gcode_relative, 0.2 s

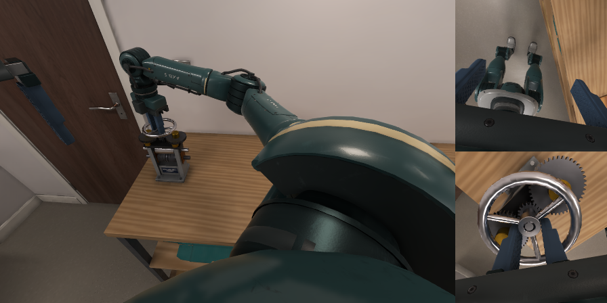R 565 -334 238, 0 0 -100, -100 -2 0, 26. L 351 -32 445, 0 0 -100, 0 -100 0, 110. Base. Head -54 41. Camera 79 -69 572, 44 -61 -66, -81 -58 0

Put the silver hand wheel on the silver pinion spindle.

T1 G91 G1 X0.1 Y-0.2 Z-4.9 A0.0 B0.0 C0.0 S10.0
